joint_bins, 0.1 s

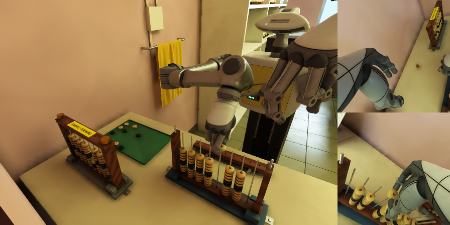R joints 88 32 -62 110 59 -95 81, 632 59 213, 0 0 -100, 99 17 0, 11, tips 17 32 123, 18 70 123, 7 48 69, -11 46 62. L joints 97 58 -46 84 91 -91 21, 703 212 433, 0 0 -100, -87 50 0, 54, tips 13 -16 134, 26 -86 135, 6 -86 135, -11 -44 71. Torso joints 592. Base. Camera 1015 250 577, -59 -64 -49, -71 70 -6

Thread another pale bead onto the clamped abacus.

128 128 128 128 128 128 128 0 128 128 128 128 128 128 128 128 128 128 128 128 128 128 128 128 128 128 128 133 128 128 128 128 128 128 128 128 128 128 128 128 128 128 128 128
